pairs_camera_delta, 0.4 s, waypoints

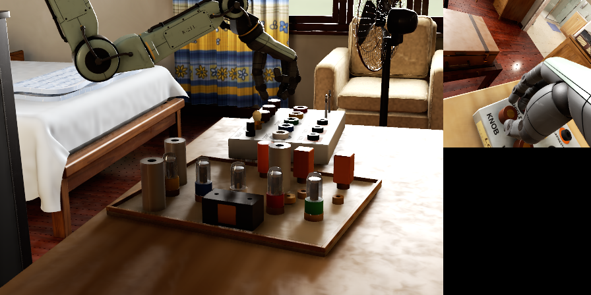R 134 -140 1665, 2 96 29, 94 -11 32, 29, tips 19 31 148, 31 79 150, 8 79 150, -13 48 79. Camera 433, -2 -96 -28

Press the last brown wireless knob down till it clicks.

position x=+0 y=+0 z=+0 grip=-13 thumb thumb_x=+0 thumb_y=+6 thumb_z=+0 index index_x=+0 index_y=-9 index_z=+0 middle middle_x=+0 middle_y=-8 middle_z=+0 ring ring_x=+0 ring_y=+0 ring_z=+0
